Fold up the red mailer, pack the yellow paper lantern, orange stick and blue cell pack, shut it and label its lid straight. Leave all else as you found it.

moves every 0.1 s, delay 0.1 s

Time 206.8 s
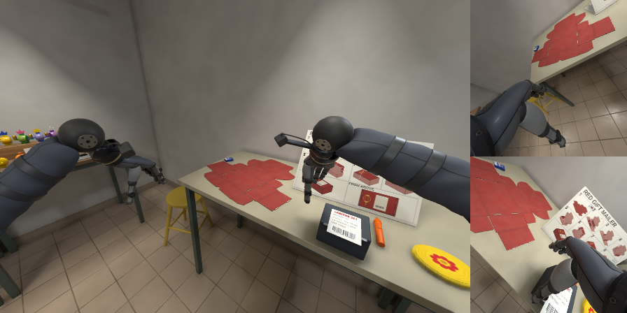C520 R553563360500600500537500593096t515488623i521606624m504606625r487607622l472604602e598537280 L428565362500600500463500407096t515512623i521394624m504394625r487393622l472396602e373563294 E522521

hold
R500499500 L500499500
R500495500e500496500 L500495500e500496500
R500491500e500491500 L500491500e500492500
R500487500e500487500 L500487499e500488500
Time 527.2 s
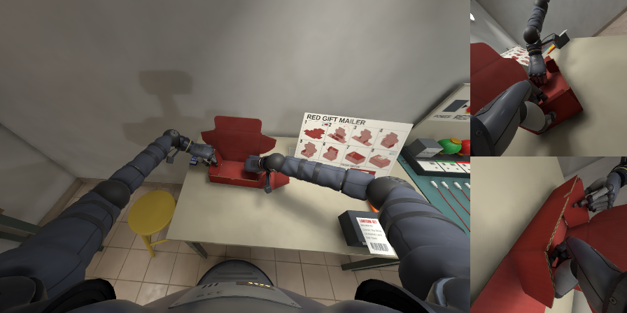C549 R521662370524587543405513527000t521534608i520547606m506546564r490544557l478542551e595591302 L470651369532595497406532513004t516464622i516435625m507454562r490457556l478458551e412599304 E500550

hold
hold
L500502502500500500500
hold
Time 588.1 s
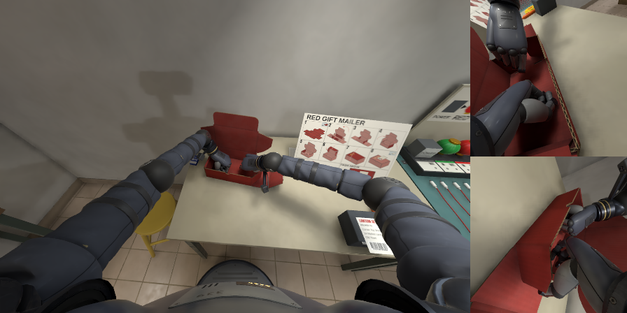C549 R519658371525585546405514527018t517521607i518566607m507543569r490542562l478540555e594592303 L480669369487597481401490513000t536433596i521458564m505460563r490463559l478463555e443591317 E500550

R504463498r500499503l500500502 L499518498t496503509
R508464493r500500502 L498518498t495504509m501499502
R516470487 Lt495504510
R516482487 Lt494505511
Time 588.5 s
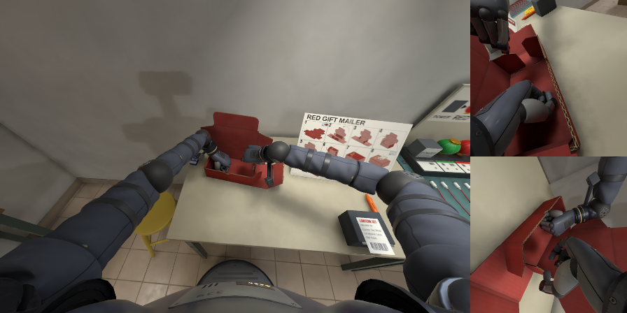C549 R521641368525585546405513527013t517527606i518566607m507544574r490540566l478539559e600585303 L480669369488597481401490513000t536432596i521458564m505460563r490463559l478463555e443591316 E500550

R508494495 Lt493506512
R502501503
R500502505 Lt493507513m500500501
Lt492508513
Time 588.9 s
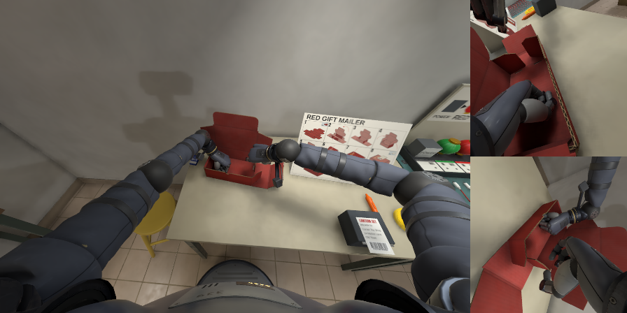C549 R525636364525585546405513527013t517527606i518566607m507544574r490540566l478539559e605582300 L480669368488597481401490513000t536431596i521458564m506460564r490463559l478463555e442591316 E500550

Lt492509514
Lt491510515
R501503506 Lt491511515
R502504507 Lt490511516m499500500
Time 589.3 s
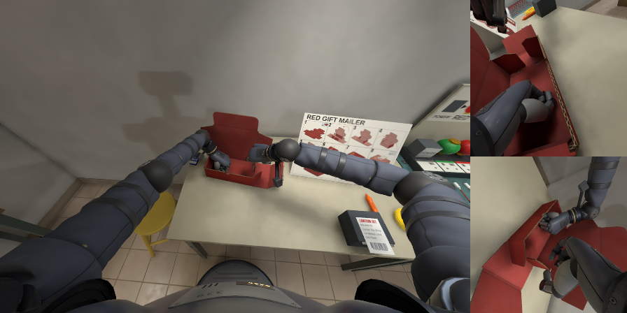C549 R525636364525585546405513527013t517527606i518566607m507544574r490540566l478539559e605582300 L480669368488597480401490513000t535431596i521458564m506460564r490463559l478463555e442591316 E500550

Lt490512516
Lt490513517
R501503504 Lt489514517
hold
L499520500t489515517
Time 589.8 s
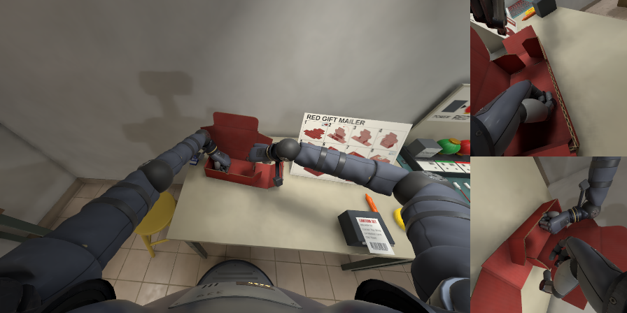C549 R525636365525585546405513527013t517527606i518566607m507544574r490540566l478539559e605582300 L480668368488597480401490513000t535432598i521458564m505460564r490463559l478463555e443591317 E500550

Rt501498504i499504506
Rt501489513i497515515 Lt488515517
Rt501476518i497529517 Lt488516517
Rt500468513i499532509
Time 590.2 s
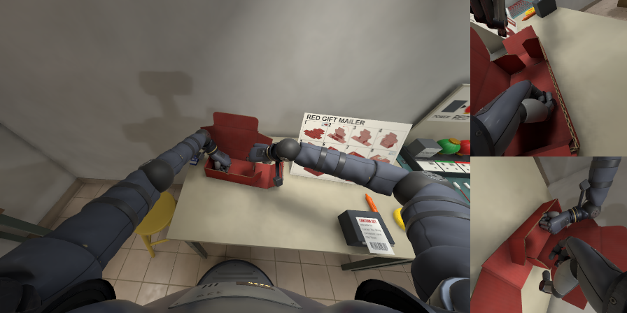C549 R525636365525585546405513527019t518524611i516572615m507544574r490540566l478539559e605582300 L480668368488597480401490513000t535432598i521458564m505460564r490463559l478463555e443591317 E500550

Rt499471504i500520502 Lt488517517
Rt497483499i501511498
Lt487517517
hold
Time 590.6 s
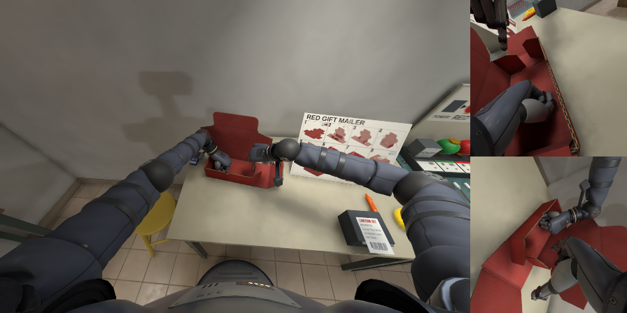C549 R525636365525585546405513527069t517490624i515603624m507544574r490540566l478539559e605582300 L481668368488597480401490513000t535433599i521458564m505460564r490463559l478463555e443591317 E500550

Lt487517517
R500503504499501501500 L497521500
R503504499497506504500 L496521499t488518517
R506505494496511507500 L495521499
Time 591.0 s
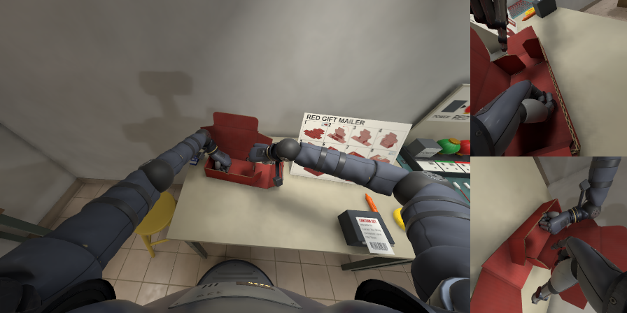C549 R525636365525585546405513528072t515488623i515606623m507544574r490540566l478539559e605583300 L481668368488597480401490513000t534434599i521458564m505460564r490463559l478463555e443591317 E500550

R507505492495513508500
R507504491494514508500e508503490 L495521499t489518517
R506504491494514508500 Lt490518517
R506505492495514508500
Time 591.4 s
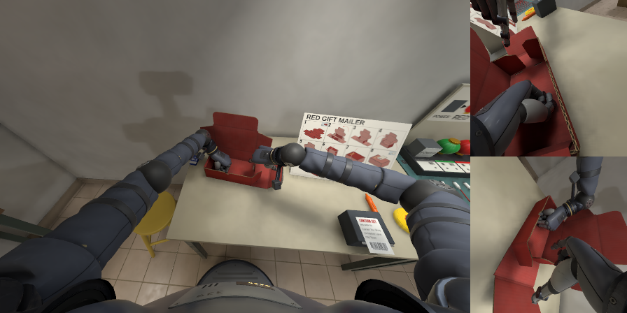C549 R528637359522591535411505545072t515488623i515606623m507544574r490540566l478539559e608585296 L480668368488597480401490513000t534434599i521458564m505460564r490463559l478463555e441592316 E500550

R507505491495513509500 Lt491519517
R507504491495513509500
R507504491494514508500
R507505491494514508500
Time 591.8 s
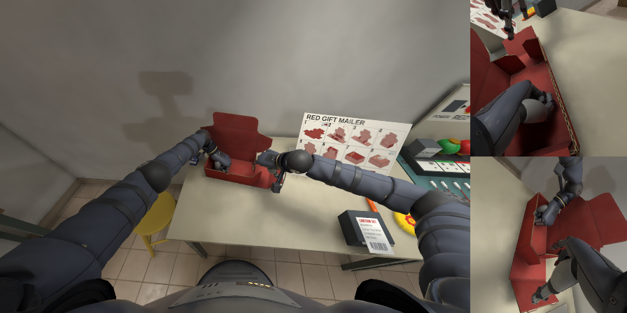C549 R530638353516596525422497562072t515488623i515606623m507544574r490540566l478539559e612587289 L480668368488597480401490513000t534434599i521458564m505460564r490463559l478463555e441592316 E500550

R506505491495513508500 Lt492519517
R507505491495513508500
R507506490494514509500
R507507490494515509500 Lt493519517
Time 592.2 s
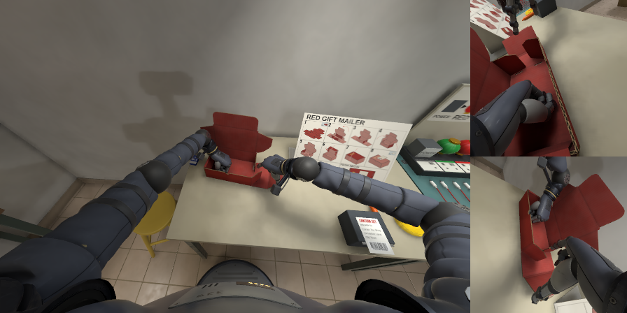C549 R533639347507599515437493577072t515488623i515606623m507544574r490540566l478539559e615589283 L480668368488597480401490513000t534434599i521458564m505460564r490463559l478463555e441592316 E500550

R506510492495514507500
R504515495496512506500
R500524499498510503500
R497532502499507501500e492516497
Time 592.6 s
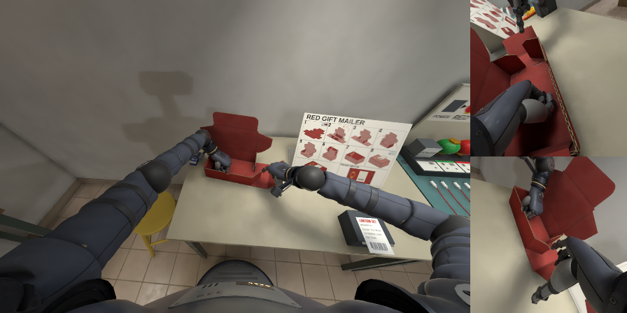C549 R535643341498600507456492589072t515488623i515606623m507544574r490540566l478539559e617592277 L480668368487597480401490513000t534434599i521458564m505460564r490463559l478463555e441592316 E500550

R493531507499504500500e489515502 Lt494520517
R491526513499500500500
R490517518499494500500
R490507521500487500500
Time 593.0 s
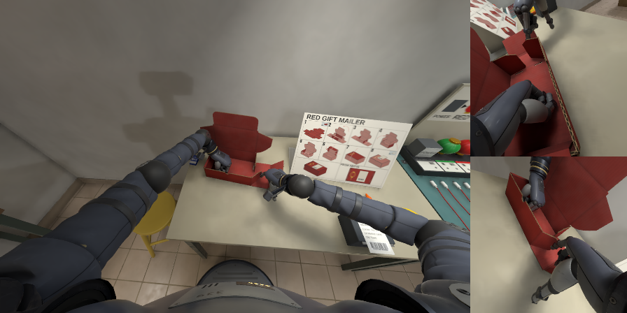C549 R533655343497600506462493592072t515488623i515606623m507544574r490540566l478539559e612598277 L480668368487597480401490513000t534434599i521458564m505460564r490463559l478463555e441592316 E500550

R490501520500484500500 L494521499
R490501516500484500500
R490501513500483500500
R490501511500482500500
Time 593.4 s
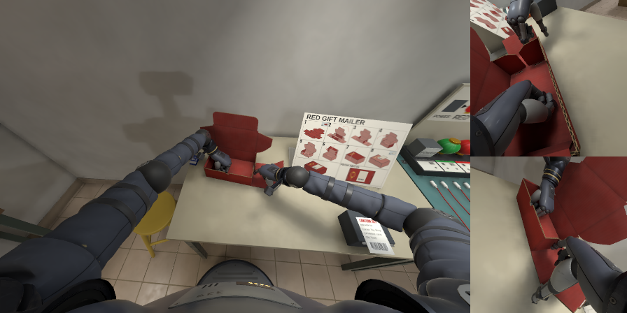C549 R528656350496600506443493582072t515488623i515606623m507544574r490540566l478539559e610595284 L480668368487597480401490513000t534434599i521458564m505460564r490463559l478463555e441592316 E500550

R490501508499482500500 Lt494519518
R489502506499483500500
R489502504499483500500
R489502502500483500500 Lt495519518
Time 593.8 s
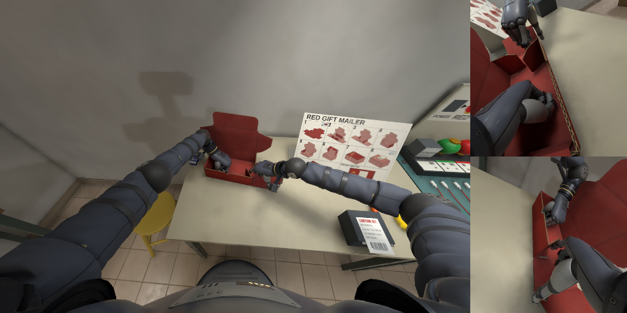C549 R524656352495600505423493563072t515488623i515606623m507544574r490540566l478539559e608590291 L480668368487597480401490513000t534434599i521458564m505460564r490463559l478463555e441592316 E500550

R489503500500484500500
R491504498499485500500
R494503500499490500500i500499500e497495507
R498502502500498500500i501498501
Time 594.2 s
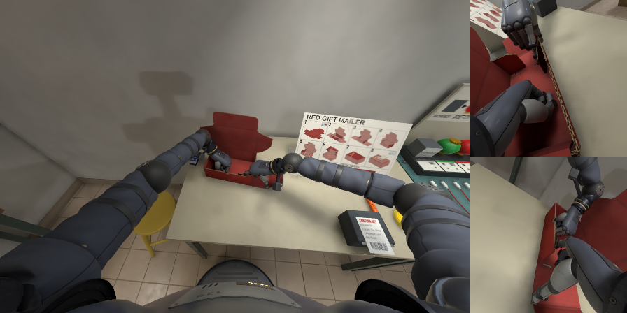C549 R520656351494600503410493543072t515488623i515606623m507544574r490540566l478539559e606588296 L480668368487597480401490513000t535434599i521458564m505460564r490463559l478463555e441592316 E500550

R505499506500507500500i501497501
R511496509499514500500i501496501
R515489508499516500500i500496501
R516483506500515500500i500497501
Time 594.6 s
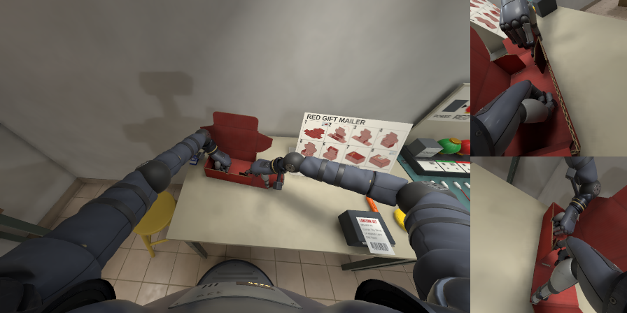C549 R522654352494600504414493550070t515488623i515602624m507544574r490540566l478539559e607586295 L480668368487597480401490513000t535434599i521458564m505460564r490463559l478463555e441592316 E500550

R516479504499514500500i500499501
R516477503498514500500i500504499
R515480502496515499500i500505499
R513485502493515499500i500505499
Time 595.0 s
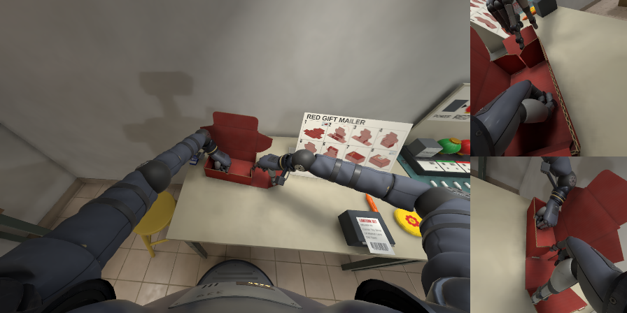C549 R528646352494600504425493566069t515488623i515600625m507544574r490540566l478539559e613583290 L480668368487597480401490513000t535434599i521458564m505460564r490463559l478463555e441591316 E500550

R511488503492515500500
R510489503492515500500
R510490502492514500500
R509491503493513500500
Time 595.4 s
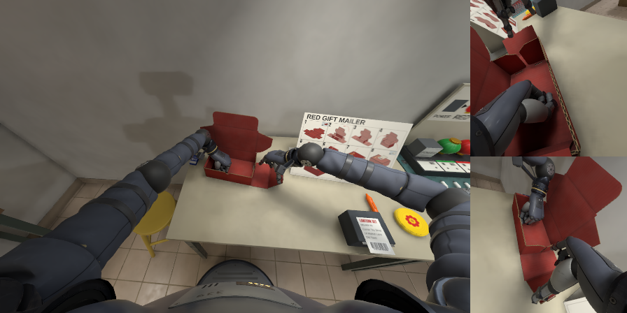C549 R534638351495600495445501584071t515488623i515604624m507544574r490540566l478539559e616581288 L480668368487597480401490513000t535434599i521458564m505460564r490463559l478463555e441591316 E500550

R505496503496508500500
hold
R500502503499500500500
hold
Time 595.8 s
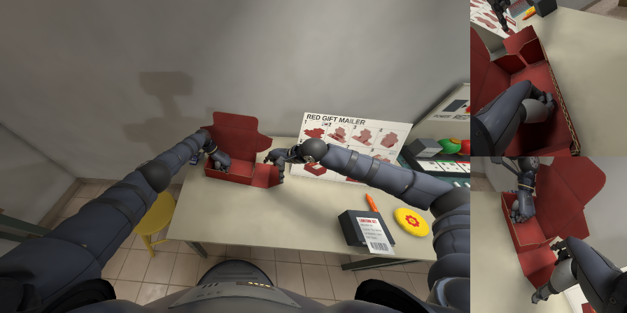C549 R537634351493599490456506590071t515488623i515604624m507544574r490540566l478539559e616580288 L480668368487597480401490513000t535434599i521458564m505460564r490463559l478463555e441591316 E500550

Lt494520518
hold
hold
R499503504
R498503503
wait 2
R500502504
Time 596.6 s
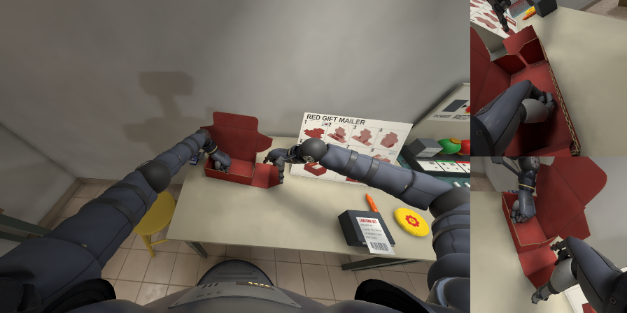C549 R536634351493599490456506590071t515488623i515604624m507544574r490540566l478539559e616580288 L480668368487597480401490513000t535434599i521458564m505460564r490463559l478463555e441591316 E500550

hold
R506502503499503501500
R516504501498510503500
R524505500497515505500e514493482
R526504500497516506500
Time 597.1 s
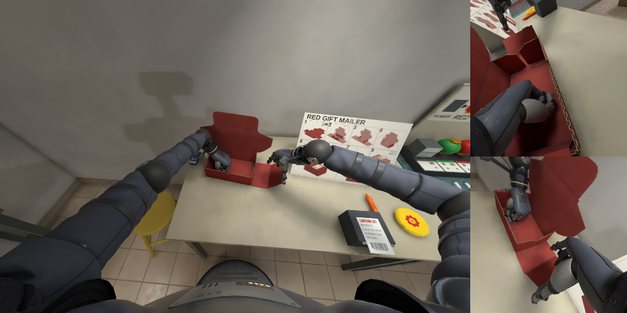C549 R541635350489599489465507593071t515488623i515604624m507544574r490540566l478539559e618580286 L481668368487597480401490513000t535434599i521458564m505460564r490463559l478463555e441592316 E500550

R526505499497515506500
R525505499497515505500
R523505500497515505500
R520506501497515506500
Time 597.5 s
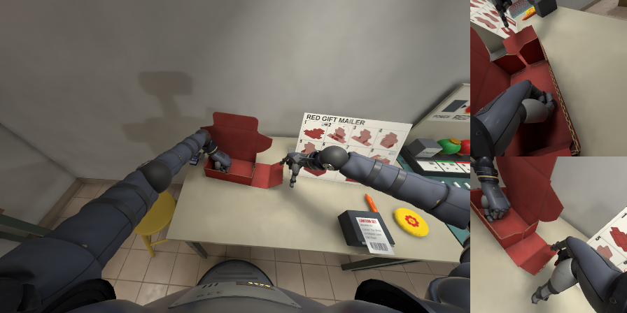C549 R552636348478597489487508599071t515488623i515604624m507544574r490540566l478539559e624577277 L480668368487597480401490513000t535434599i521458564m505460564r490463559l478463555e441591316 E500550

R516508502496514506500
R511511503494513507500
R506513504492513508500
R500515504491512509500
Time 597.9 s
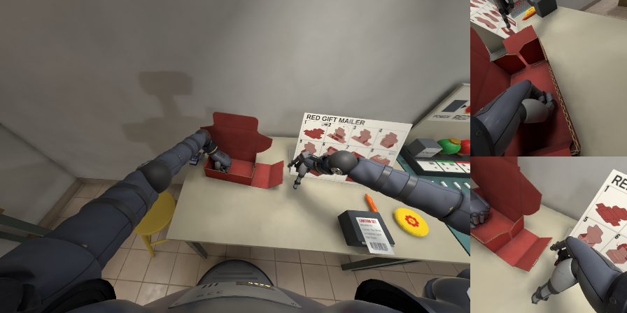C549 R558639348465593489507515599071t515488623i515604624m507544574r490540566l478539559e627576272 L480668368487597480401490513000t535434599i521458564m505460564r490463559l478463555e441591316 E500550

R497516506491511509500
R496517506491511509500
R497514505493509506500
hold
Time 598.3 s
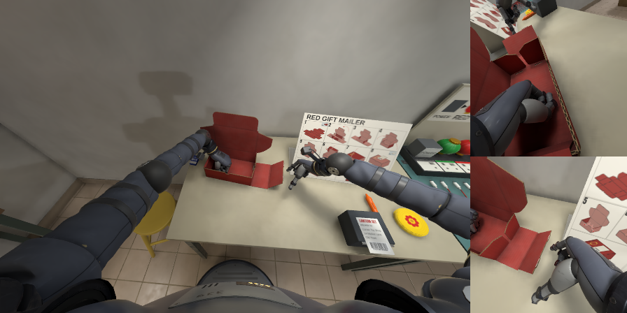C549 R556645348451585484521529593071t515488623i515604624m507544574r490540566l478539559e625579272 L480668368487597480401490513000t535434599i521458564m505460564r490463559l478463555e441591316 E500550

R499503503499501501500
hold
hold
R494517505
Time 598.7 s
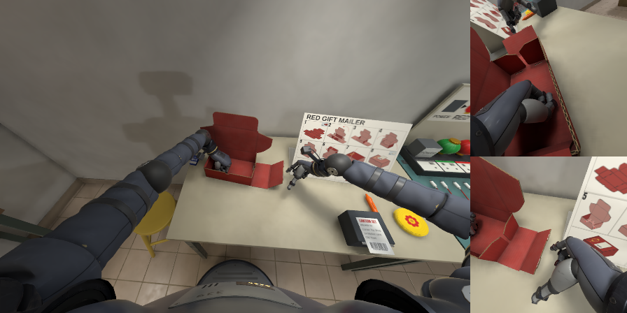C549 R556646348449585484523531592071t515488623i515604624m507544574r490540566l478539559e625580273 L480668368487597480401490513000t535434599i521458564m505460564r490463559l478463555e441591316 E500550

R487531507
R480529508
R477520509e486515514
R477512508
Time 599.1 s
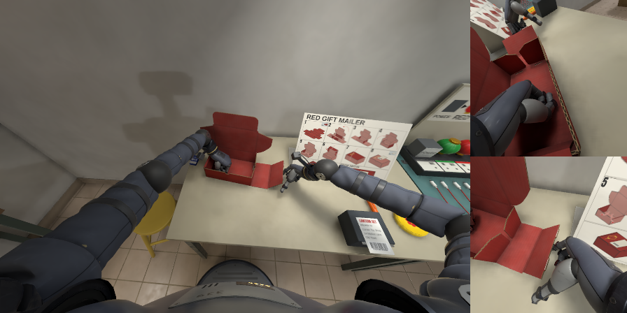C549 R550655350449584484522531592071t515488623i515604624m507544574r490540566l478539559e621586276 L480668368487597480401490513000t535434599i521458564m505460564r490463559l478463555e441591316 E500550

R480506508
R484503508i500503499
R487500507500500499500 Lt494521518
R491490506499499497500
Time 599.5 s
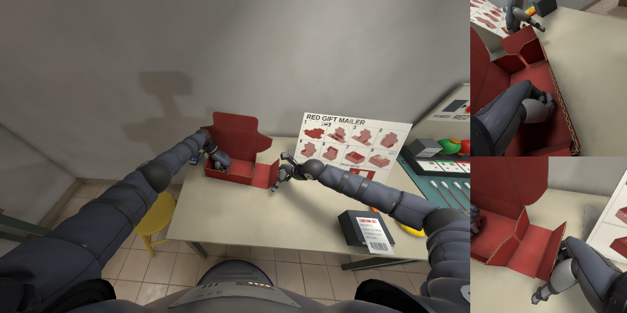C549 R542657352449585484523531592072t515487623i515605624m507544574r490540566l478539559e616590281 L480668368487597480401490513000t535434599i521458564m505460564r490463559l478463555e441591316 E500550

R491480505498498494500i500502499
R487476507497496489500 Lt494520518
R482474508496495485500
R477476509495494483500
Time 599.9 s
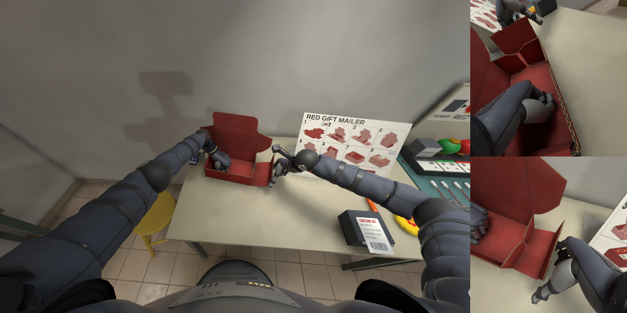C549 R537648353461590480523530592072t515488623i514605624m507544574r490540566l478539559e613589286 L480668368487597480401490513000t535435599i521458564m505460564r490463559l478463555e441591316 E500550

R473479509495494483500e469491539
R472483510494494485500i502503499e465490538
R472487511492494488500e463491534
R474491510492496492500
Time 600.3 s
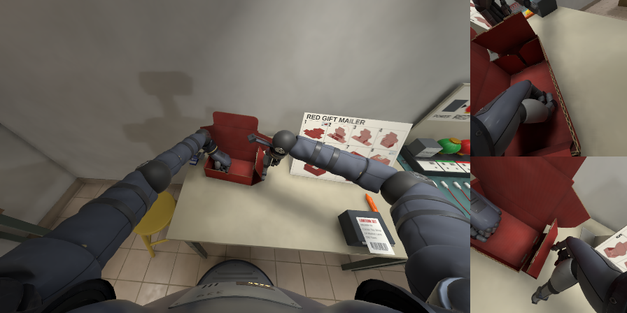C549 R528639356484594471523532592071t515488623i514604624m507544574r490540566l478539559e600585302 L480668368487597480401490513000t535435599i521458564m505460564r490463559l478463555e441592316 E500550

R478495509494497495500i503503499
R482497508496498498500i503503499
R486497507
R488497507497500501500 Lt494519517
